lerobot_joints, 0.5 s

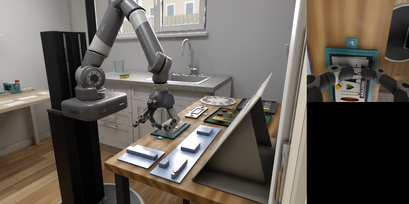R joints -65 24 -65 135 25 44 141, 435 41 21, 4 0 -100, -100 0 -4, 12, tips 0 -19 158, 30 125 157, 0 16 158, -30 123 158. Torso joints 696. Camera 864 -718 379, -51 82 -26, 85 52 -2
{"j1.pos": -65.0, "j2.pos": 24.0, "j3.pos": -64.6, "j4.pos": 134.8, "j5.pos": 25.0, "j6.pos": 44.1, "j7.pos": 141.4, "grip.pos": 8, "thumb_x.pos": 0.0, "thumb_y.pos": -19.4, "thumb_z.pos": 157.7, "index_x.pos": 30.3, "index_y.pos": 124.9, "index_z.pos": 156.9, "middle_x.pos": 0.0, "middle_y.pos": 15.8, "middle_z.pos": 158.0, "ring_x.pos": -30.3, "ring_y.pos": 123.3, "ring_z.pos": 158.3, "t1.pos": 696.1}

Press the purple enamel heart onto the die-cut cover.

{"j1.pos": -63.7, "j2.pos": 24.8, "j3.pos": -63.1, "j4.pos": 134.8, "j5.pos": 26.5, "j6.pos": 43.3, "j7.pos": 140.6, "grip.pos": 10, "thumb_x.pos": 0.0, "thumb_y.pos": -19.0, "thumb_z.pos": 157.8, "index_x.pos": 30.3, "index_y.pos": 124.1, "index_z.pos": 157.6, "middle_x.pos": 0.0, "middle_y.pos": 18.4, "middle_z.pos": 163.5, "ring_x.pos": -30.3, "ring_y.pos": 124.4, "ring_z.pos": 157.8, "t1.pos": 695.6}
